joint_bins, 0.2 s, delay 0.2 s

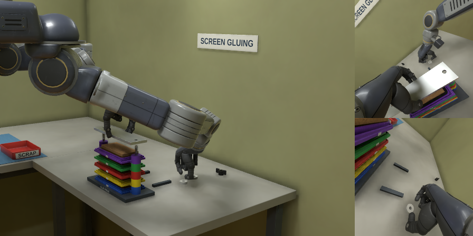R joints 33 67 -93 64 100 -52 -55, 554 -88 19, 0 0 -100, 26 97 0, 20, tips 17 23 107, 17 71 107, 6 44 74, -10 40 66, -21 39 60. L joints 10 89 -93 121 52 -102 109, 363 -3 181, 0 0 -100, -100 -1 0, 50, tips 14 -14 124, 24 -79 125, 6 -80 125, -10 -43 56, -22 -42 51. Torso joints 582. Base. Camera -307 -1133 500, 61 77 -20, 79 -62 2

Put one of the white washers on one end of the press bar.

127 123 128 124 127 130 124 50 128 130 128 128 127 128 128 128 128 128 128 128 128 128 128 129 124 122 127 121 131 129 96 128 128 128 128 128 128 128 128 128 128 128 128 128 128 128 128 128 128 128
